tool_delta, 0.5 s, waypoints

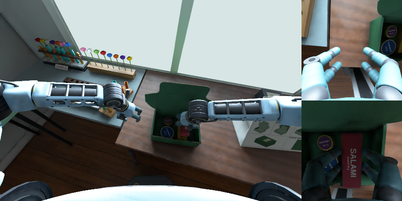R 186 597 283, 5 97 25, 99 -1 -16, 39, tips 19 -27 131, 19 27 131, -19 27 131, -19 -27 131. L -96 547 295, 16 98 15, 98 -14 -15, 47, tips 19 31 131, 19 -31 131, -19 -31 131, -19 31 131. Base. Head 0 54. Camera 703, 0 81 59, 100 0 0

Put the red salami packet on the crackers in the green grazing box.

R487500556500500500485t500508498i500487497m500487497r500513497 L500500500500500500499t500501500i500500500m500500500 B500500500
